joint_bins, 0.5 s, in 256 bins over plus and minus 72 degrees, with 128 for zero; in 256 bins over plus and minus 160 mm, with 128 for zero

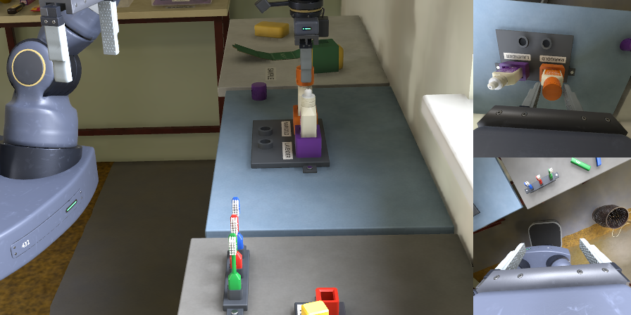R joints -18 10 17 83 -20 99 34, 376 -127 341, 0 0 -100, 0 -100 0, 110. L joints 5 34 -35 67 2 73 165, 501 475 137, 0 0 -100, -30 95 0, 45. Torso joints 487. Camera 906 -938 625, -34 84 -42, 93 35 -4

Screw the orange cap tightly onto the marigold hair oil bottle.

128 128 128 128 128 128 128 255 128 127 128 129 128 127 128 75 128
